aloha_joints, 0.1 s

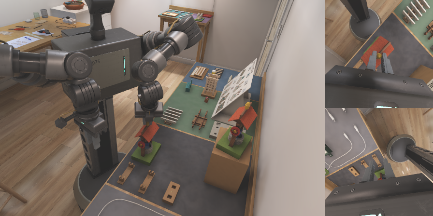R joints 132 35 -115 128 -70 27 79, 421 -240 252, 0 0 -100, -98 -18 0, 26. L joints 120 -6 -113 99 -67 44 -23, 397 17 200, -28 18 -94, 56 83 -1, 15. Torso joints 743. Base. Camera 966 -436 823, -58 55 -60, 65 76 6
[2.102, -0.101, -1.967, 1.727, -1.177, 0.776, -0.404, 0.14, 2.301, 0.620, -2.005, 2.229, -1.225, 0.469, 1.377, 0.23, 0.743, 0.000, 0.000, 0.000]

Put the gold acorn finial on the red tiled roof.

[2.100, -0.102, -1.968, 1.726, -1.177, 0.774, -0.404, 0.33, 2.301, 0.619, -2.005, 2.228, -1.226, 0.469, 1.375, 0.23, 0.743, 0.000, 0.000, -0.001]
